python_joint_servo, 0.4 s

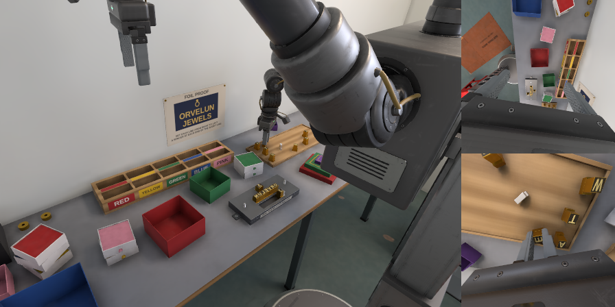R joints 79 21 -118 65 -57 4 -63, 588 -256 38, 0 0 -100, -36 93 0, 17. L joints 157 40 -144 104 -79 44 -151, 447 402 527, 0 0 -100, 96 -27 0, 110. Torso joints 845. Base. Camera -70 665 703, 57 -60 -55, -70 -71 4
right.servo_j([1.385, 0.368, -2.061, 1.135, -0.990, 0.066, -1.108])
right.gripper.move(0.017)
left.servo_j([2.748, 0.692, -2.506, 1.820, -1.378, 0.774, -2.629])
left.gripper.move(0.110)
torso.move(0.845)
base.move(0.000, 0.000, 0.000)

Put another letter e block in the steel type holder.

right.servo_j([1.418, 0.388, -2.047, 1.193, -1.020, 0.056, -1.083])
right.gripper.move(0.000)
left.servo_j([2.750, 0.694, -2.505, 1.822, -1.379, 0.774, -2.629])
